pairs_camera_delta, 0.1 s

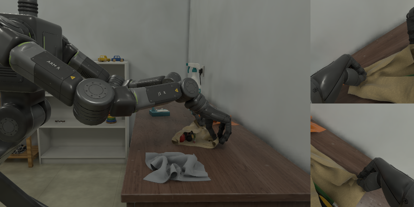R 226 122 882, 15 95 28, 99 -16 1, 0, tips 17 34 124, 22 47 125, 4 47 125, -13 47 122, -28 49 109. L 205 83 1079, 16 99 5, -99 16 -1, 0, tips 14 -40 124, 20 -47 125, 4 -50 125, -12 -47 122, -28 -49 109. Base. Camera 1108, 1 -98 -18

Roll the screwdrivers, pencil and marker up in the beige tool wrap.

R: position x=+3 y=+2 z=-3 grip=+1 thumb thumb_x=+0 thumb_y=+18 thumb_z=-6 index index_x=-1 index_y=-9 index_z=-4 middle middle_x=+0 middle_y=-3 middle_z=-2 ring ring_x=+0 ring_y=+0 ring_z=+0 | L: position x=+2 y=+3 z=-3 rotation rx=-0.1 ry=+0.1 rz=-0.4 thumb thumb_x=+4 thumb_y=-20 thumb_z=-8 index index_x=+0 index_y=+10 index_z=-4 middle middle_x=+1 middle_y=+6 middle_z=-3 ring ring_x=+0 ring_y=+0 ring_z=+0 little little_x=+0 little_y=+0 little_z=+0 | base forward=+0 left=+0 turn_left=+0.0
